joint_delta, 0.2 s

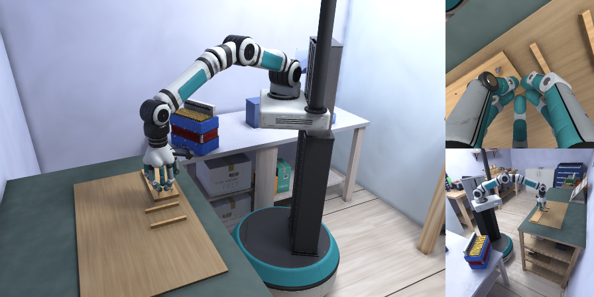R joints -55 61 53 0 67 21, 466 586 919, 0 0 -100, 82 57 0, 16, tips 0 -16 146, 15 -5 147, 10 13 147, -9 13 147, -15 -5 146. Torso joints 693. Base. Camera 156 1488 1510, 11 -89 -44, -99 -12 -1

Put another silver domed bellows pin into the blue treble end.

R500502497500502500501t500500500i500500500m500501500r500500500l500500500 B488471500
